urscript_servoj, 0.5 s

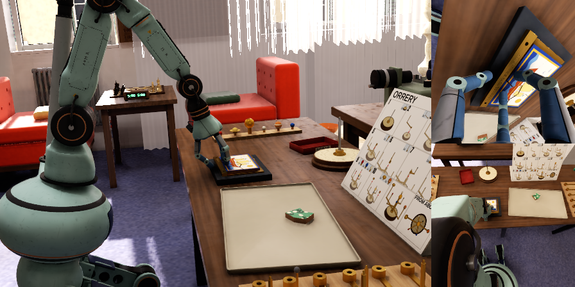R joints 8 2 134 -1 14 3, 383 -61 804, 30 -7 -95, 94 -14 30, 44, tips 0 -30 147, 26 15 146, -26 15 147. Torso joints 119. Base. Camera -28 -1465 1243, 27 93 -25, 95 -29 -6
servoj([0.1332, 0.0433, 2.3305, -0.0249, 0.2497, 0.0469])
rq_move(177)
set_thumb([0.000, -0.030, 0.147])
set_index([0.026, 0.015, 0.146])
set_middle([-0.026, 0.015, 0.147])
set_torso([0.119])
set_base([0.000, 0.000, 0.0000])

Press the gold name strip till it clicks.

servoj([0.1406, 0.0633, 2.2419, 0.0133, 0.4488, 0.0027])
rq_move(173)
set_index([0.027, 0.015, 0.147])
set_middle([-0.026, 0.016, 0.147])
